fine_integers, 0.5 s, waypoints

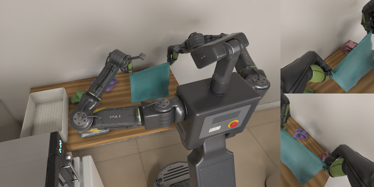R 400 31 1180, 9 16 -98, 96 26 13, 0, tips 14 38 125, 20 51 126, 4 51 125, -12 47 121, -27 49 109. L 394 261 1181, 9 -17 -98, -96 24 -13, 0, tips 14 -37 126, 21 -51 126, 4 -50 125, -12 -47 122, -28 -49 109. Base. Camera -444 442 1863, 68 -19 -71, -29 -95 -3
40026,3068,117973,-18793,-24690,-2894,0,1446,3844,12487,2046,5147,12590,444,5070,12538,-1250,4714,12137,-2715,4886,10948,39380,26116,118113,18892,-24548,2998,0,1384,-3683,12614,2083,-5120,12579,396,-4981,12536,-1209,-4685,12170,-2752,-4886,10937,0,0,0

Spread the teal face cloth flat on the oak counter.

44896,4378,117989,-18801,-24694,-2956,42,1758,6153,11539,1957,3740,12000,444,4574,12293,-1250,4709,12138,-2706,4884,10948,44231,27484,118044,18922,-24565,3019,10,1698,-6476,11525,1952,-3913,12048,453,-4352,12201,-1208,-4758,12167,-2722,-4901,10933,-42,6,-1
